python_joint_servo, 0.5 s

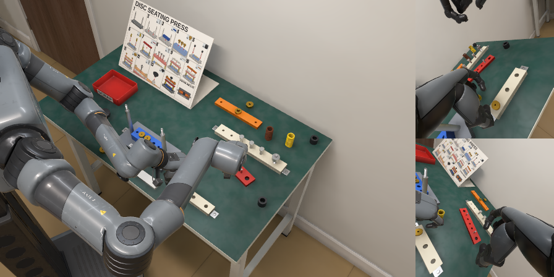R joints 46 83 -59 112 89 -38 -7, 569 -259 203, 0 1 -100, 71 71 1, 19, tips 17 22 108, 26 71 109, 6 44 74, -13 41 66. L joints 33 3 -74 88 -4 -87 84, 446 -153 75, -1 0 -100, -100 0 1, 19, tips 17 -22 108, 26 -71 109, 6 -44 75, -13 -41 67. Torso joints 729. Base. Camera 182 -833 1222, 29 54 -79, 88 -47 0
right.servo_j([0.802, 1.449, -1.031, 1.962, 1.545, -0.669, -0.126])
right.gripper.move(0.019)
right.move_thumb(0.017, 0.022, 0.108)
right.move_index(0.026, 0.071, 0.109)
right.move_middle(0.006, 0.044, 0.074)
right.move_ring(-0.013, 0.041, 0.066)
left.servo_j([0.584, 0.055, -1.300, 1.531, -0.073, -1.515, 1.469])
left.gripper.move(0.019)
left.move_thumb(0.017, -0.022, 0.108)
left.move_index(0.026, -0.071, 0.109)
left.move_middle(0.006, -0.044, 0.075)
left.move_ring(-0.013, -0.041, 0.067)
torso.move(0.729)
base.move(0.000, 0.000, 0.000)

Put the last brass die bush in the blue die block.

right.servo_j([0.802, 1.448, -1.032, 1.963, 1.543, -0.668, -0.124])
left.servo_j([0.581, 0.056, -1.339, 1.467, -0.082, -1.444, 1.513])
left.move_thumb(0.017, -0.022, 0.107)
left.move_middle(0.006, -0.043, 0.075)
